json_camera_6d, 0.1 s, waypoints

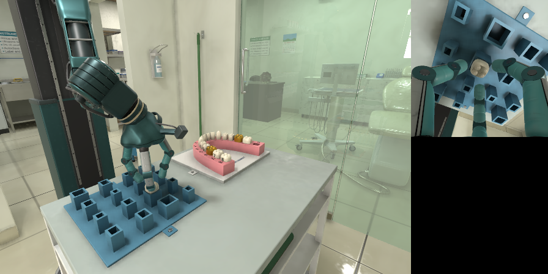R -129 97 509, 6 93 37, -72 29 -63, 43, tips 0 -30 152, 26 15 152, -26 15 153. Base. Camera 321, -2 -95 -32
{"arm": {"position": [-0.129, 0.097, 0.509], "rotation": [0.691, 0.225, -0.687, -0.720, 0.294, -0.628], "gripper": 0.043, "thumb": [0.000, -0.030, 0.152], "index": [0.026, 0.015, 0.152], "middle": [-0.026, 0.015, 0.153]}, "base": [0.000, 0.000, 0.000]}

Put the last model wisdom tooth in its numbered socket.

{"arm": {"position": [-0.130, 0.111, 0.515], "rotation": [0.692, 0.222, -0.687, -0.719, 0.293, -0.630], "gripper": 0.043, "thumb": [0.000, -0.030, 0.152], "index": [0.025, 0.015, 0.152], "middle": [-0.026, 0.015, 0.153]}, "base": [0.000, 0.000, 0.000]}
